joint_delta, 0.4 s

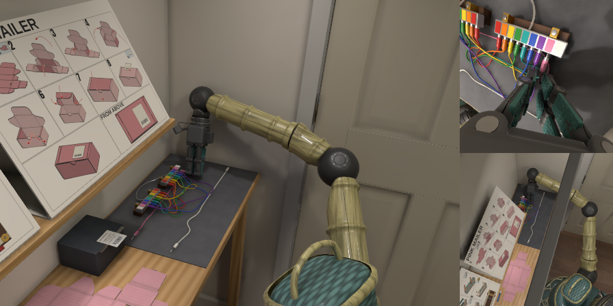R joints 138 37 47 66 -32 -104 -8, 786 -333 38, -22 31 -93, 44 -82 -37, 13. Torso joints 98. Base. Camera -118 454 763, 60 -64 -48, -70 -71 6

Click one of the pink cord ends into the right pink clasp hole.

R502502499503500500501487 B500500500
